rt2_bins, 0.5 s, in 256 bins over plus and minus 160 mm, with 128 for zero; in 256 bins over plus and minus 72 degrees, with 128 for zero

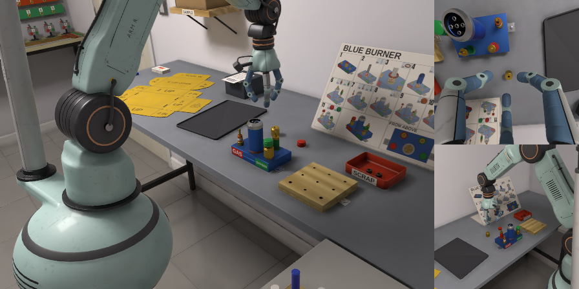R 488 -61 1000, -1 0 -100, 74 68 -1, 48, tips 0 -36 147, 25 15 147, -27 15 147. Base. Camera -367 -664 1404, 64 61 -46, 65 -75 -9

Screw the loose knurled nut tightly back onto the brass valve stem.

0 156 124 106 128 128 137 207 128 134 126 120 123 125 136 124 125 128 128 128
